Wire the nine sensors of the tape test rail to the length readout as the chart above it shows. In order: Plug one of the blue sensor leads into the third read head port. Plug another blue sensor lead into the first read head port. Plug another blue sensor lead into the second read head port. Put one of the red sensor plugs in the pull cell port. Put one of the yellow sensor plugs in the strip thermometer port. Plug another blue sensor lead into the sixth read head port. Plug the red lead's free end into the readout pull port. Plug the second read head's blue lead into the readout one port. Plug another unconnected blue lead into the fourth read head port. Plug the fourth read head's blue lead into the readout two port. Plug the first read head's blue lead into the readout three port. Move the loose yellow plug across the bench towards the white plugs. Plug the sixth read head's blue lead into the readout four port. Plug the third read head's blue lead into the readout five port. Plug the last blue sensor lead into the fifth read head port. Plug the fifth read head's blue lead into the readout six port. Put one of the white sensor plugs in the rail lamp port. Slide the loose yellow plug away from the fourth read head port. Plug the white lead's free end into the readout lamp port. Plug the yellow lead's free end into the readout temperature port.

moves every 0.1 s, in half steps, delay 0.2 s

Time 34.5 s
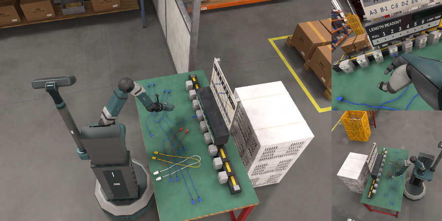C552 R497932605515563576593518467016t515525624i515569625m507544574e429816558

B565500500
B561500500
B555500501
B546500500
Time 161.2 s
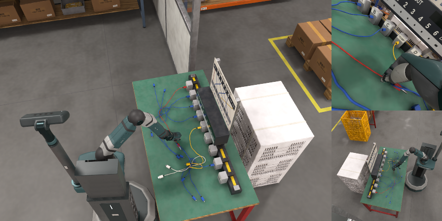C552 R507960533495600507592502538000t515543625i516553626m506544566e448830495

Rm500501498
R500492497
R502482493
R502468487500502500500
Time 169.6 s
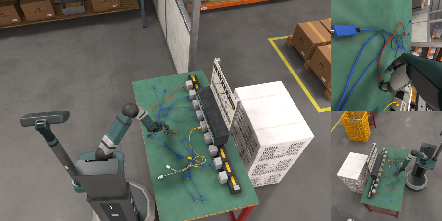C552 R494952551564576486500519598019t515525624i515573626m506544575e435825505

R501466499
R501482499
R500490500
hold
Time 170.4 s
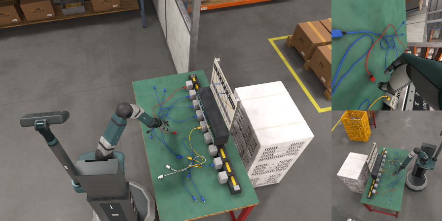C552 R493944551563576486500519598017t515525624i515569625m506544575e431820500

R500462434520536512500
R500456419524544516500
R502460412527550516500
R502468410528550515500
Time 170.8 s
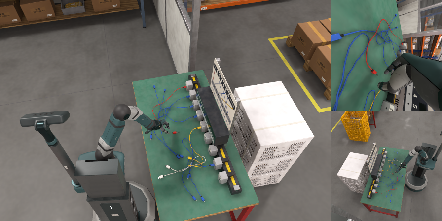C552 R493937539553583482522507597017t515525624i515569625m506544575e426814491

R502480410528550512500
R503488411528550512500
R503496422524544510500
R503498436518536507500
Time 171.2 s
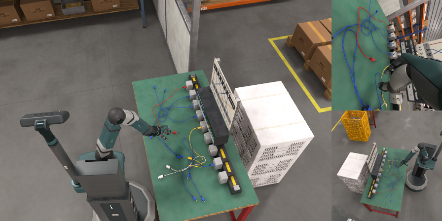C552 R493932521537591484556492583017t515525624i515569625m506544575e422809481

R502500453513524505500
R503500469508516503500
R503500480504510502500
hold
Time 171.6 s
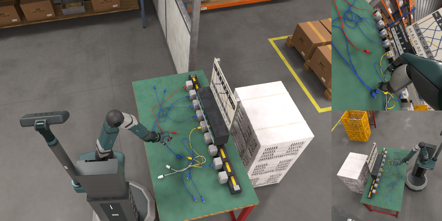C552 R493932511530595488572486568017t515525624i515569625m506544575e421808478

R500500494
R500500497500500500500
hold
hold
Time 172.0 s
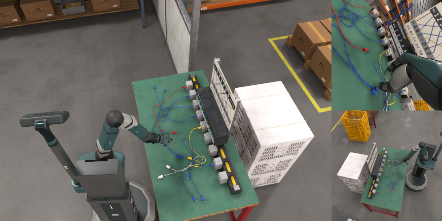C552 R493932510530595488573486567017t515525624i515569625m506544575e421808477

B502500500
B507500500
B516500500
B525500500
B533500501
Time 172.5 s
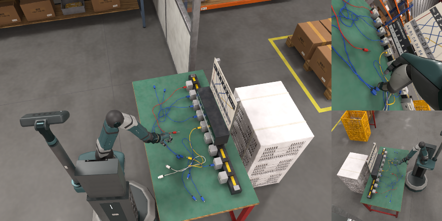C552 R493932512530595488573486567017t515525624i515569625m506544575e421808480

B541500501
B548500501
B554500500
B560500501
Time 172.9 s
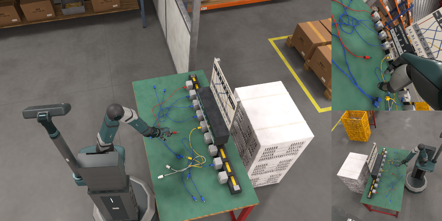C552 R492932527530595488573486567017t515525624i515569625m506544575e420808497

B565500501
B568500501
B570500501
B572500501
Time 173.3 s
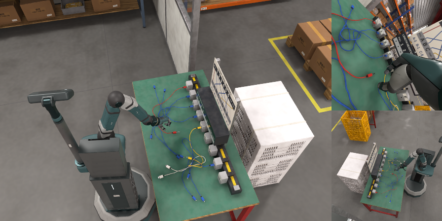C552 R491932557530595488572486567017t515525624i515569625m506544575e419808523

B573500501
B573500501
B571500501
B568500501
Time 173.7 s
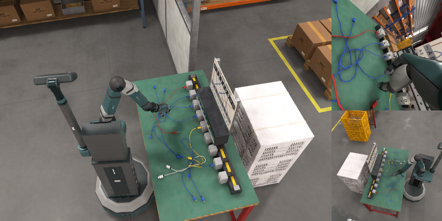C552 R489932588530595488572486568017t515525624i515569625m506544575e417808554

B565500501
B559500500
B554500500
B548500501
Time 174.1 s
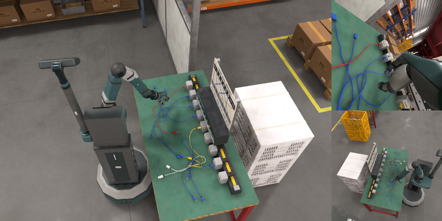C552 R488932615530595488572486568017t515525624i515569625m506544575e416808581

B541500501
B533500500
B525500500
B516500500
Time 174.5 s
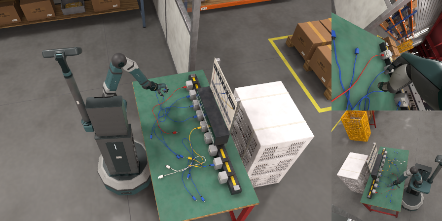C552 R487932632530595488572486568017t515525624i515569625m506544575e415808599

B508500500
B502500492
B500500475
B499500456
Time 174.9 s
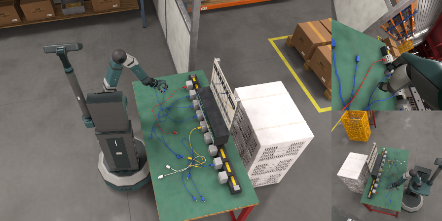C552 R486932637530595488572486568017t515525624i515569625m506544575e415808604

B499500445
R501500499 B500500442
B500500448
R500500500500500500500 B500500462
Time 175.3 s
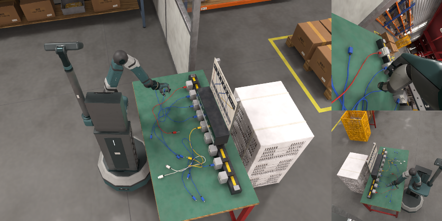C552 R494932624528595484580486558017t515525624i515569625m506544575e418808599

B500500482
hold
R499500501
hold
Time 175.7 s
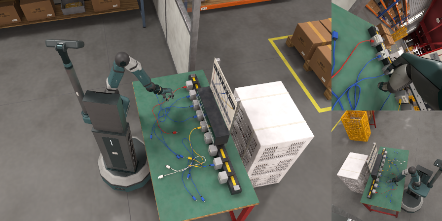C552 R498932614526595482585486550017t515525624i515569625m506544575e420808597

hold
hold
R499508484508512500500
R498516466518526499500
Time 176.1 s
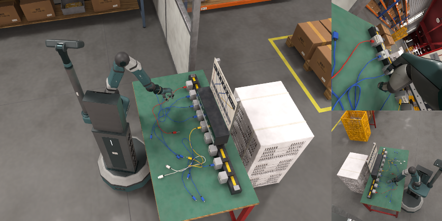C552 R497932614527595482585486551017t515525624i515569625m506544575e420808597

R500524448528538498500
R501526435533548496500
R506526428537552495500
R510522427538552494500
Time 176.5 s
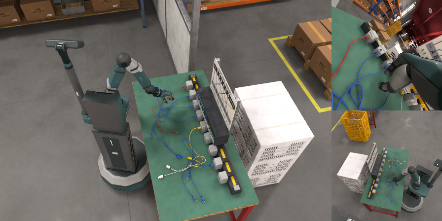C552 R497937605524597493595478524017t515525624i515569625m506544575e425810595

R509520425537552492500
R507520424538552491500
R503520422538552488500
R499522421538552488500
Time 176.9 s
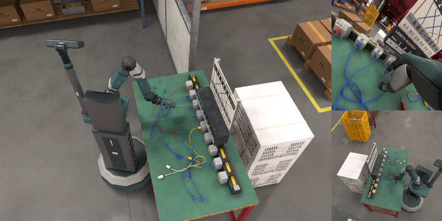C552 R499941593528596509595474486017t515525624i515569625m506544575e434814589

R493524418538550485500
R490524418537550484500
R485522418539550482500
R480522419537550481500
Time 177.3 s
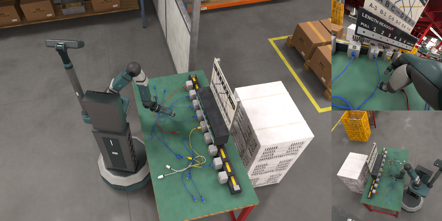C552 R500945578542588523580476445017t515525624i515569625m506544575e442821580

R473524420537548478500
R469524422537548478500
R469522430532542481500
R470516443524534482500
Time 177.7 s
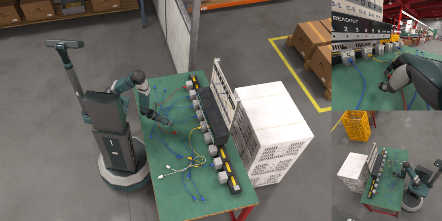C552 R496950561565571528549490413017t515525624i515569625m506544575e448829569

R477512459517524486500
R485508473511516492500
R490504484506508494500
R495502491503504497500
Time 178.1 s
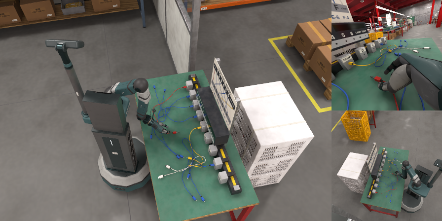C552 R492952552575561524532498405017t515525624i515569625m506544575e451835561

hold
hold
hold
R520506500500498500500
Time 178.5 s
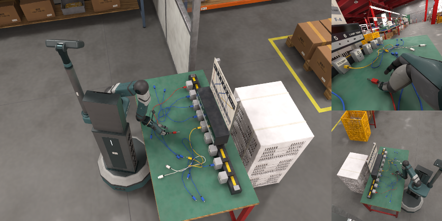C552 R492952550577559523529500404017t515525624i515569625m506544575e451836560

R540512501499494501500
R554518501500492503500
R554522501500494503500
R538528499
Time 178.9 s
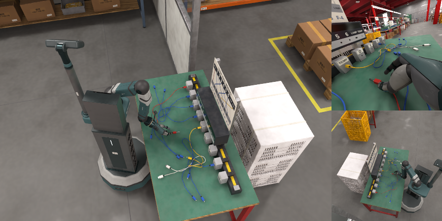C552 R500955551575560526533500406017t515525624i515569625m506544575e453837562

R520530500500498500500
R506524500
R500518500
R500512500
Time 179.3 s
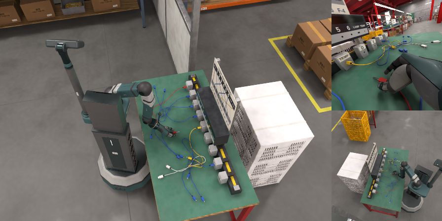C552 R504960551575560527534500406017t515525624i515569625m506544575e457843562

R500508500
hold
hold
hold
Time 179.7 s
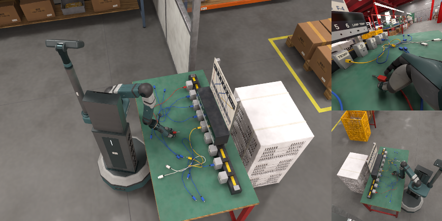C552 R504962551575560527534500406016t516525624i515569625m506544575e458845561

Rt499505500i500495500
hold
Rt499505500i500495500
Rt499505500i500495500
Rt499505500i500495500
R500502500t499505500i500494500
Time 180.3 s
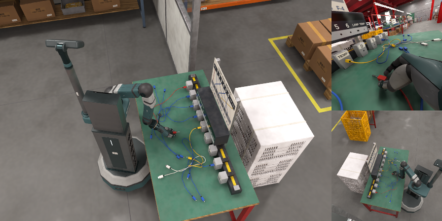C552 R504962551575560527534500406010t516529625i516565626m506544575e458845561

Rt499505500i500494500
Ri500498500
Rt500513495i502488495m500500498
Rt501525490i504476489m500500497
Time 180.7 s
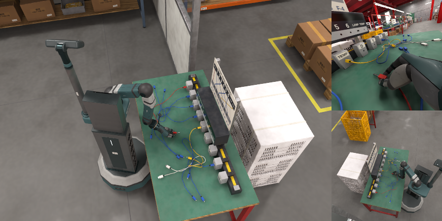C552 R504962551575560527534500406004t516533625i516560626m506544575e458845561

Rt503533484i506468483
Rt502531485m500500497
Rm500500497
Rt503530485m500500497
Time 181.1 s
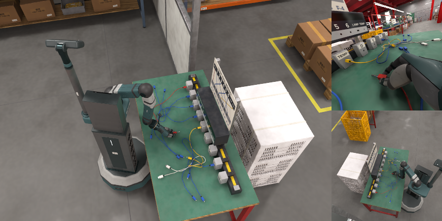C552 R504962551575560527534500406000t517536624i518559625m506544572e458845561

Rm500500497
hold
Rt502524490i504474488m500500497
R500486500t502521491i504477490m500500497
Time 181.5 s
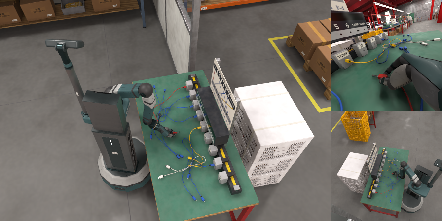C552 R504962551575560527534500406000t517537624i516559625m506544568e458845561

R500462500t501514495i502484494m500500497
R501432501t501513496m500500497
R504408507504500502500
R511400526513500502500i503485494m500501498
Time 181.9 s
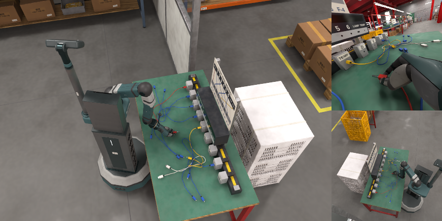C552 R504955551575560527534500406001t516535624i516559625m507544565e453837563

R519410548524500502500
R527434566532500502500t502517494i503484494
R534454573537502504500t503520492i503481492
R534468578538502508500t503524491i503478491
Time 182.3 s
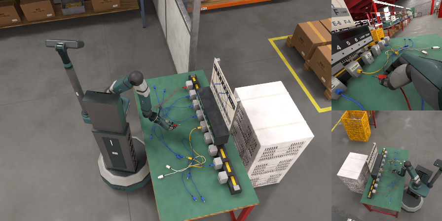C552 R507936560574556536534515407002t516535624i517558625m507545563e438819574

R535476583538504511500t504526489i503475488
R536478584538504511500t504529487i504472486
R536480584537506512500t505531485i507469484
R535478586534508515500
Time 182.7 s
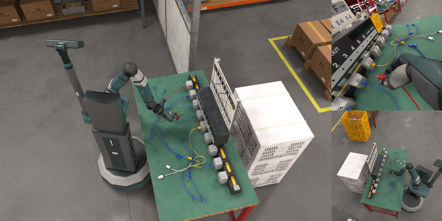C552 R513931575572551547529539413001t516536624i516559625m507545563e432814583

R536476590534508515500
R546480586529508516500
R562488576522508515500
R565498557515504510500
